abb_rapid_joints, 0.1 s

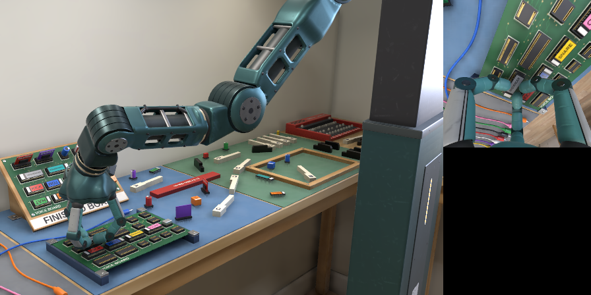R joints -73 38 58 -38 -86 -100, 291 480 26, -1 3 -100, -99 11 1, 15, tips 0 -21 137, 11 7 136, -12 7 135. Torso joints 683. Base. Camera -404 1022 469, 57 -77 -28, -80 -60 2
MoveAbsJ [-73.4,37.8,57.8,-38.2,-86.4,-100.4], vmax, fine, tool0;
g_MoveTo 15.2;
Set_thumb [0.0,-21.1,136.5];
Set_index [11.4,6.6,135.7];
Set_middle [-11.6,6.7,135.0];
Set_torso [683.0];
Set_base [0.0,0.0,0.0];

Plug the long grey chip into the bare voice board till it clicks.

MoveAbsJ [-73.5,38.3,56.1,-38.3,-85.4,-99.7], vmax, fine, tool0;
g_MoveTo 0.3;
Set_thumb [0.0,-18.7,134.9];
Set_index [9.4,5.2,134.1];
Set_middle [-10.8,6.2,134.4];
Set_base [-0.2,0.0,0.0];
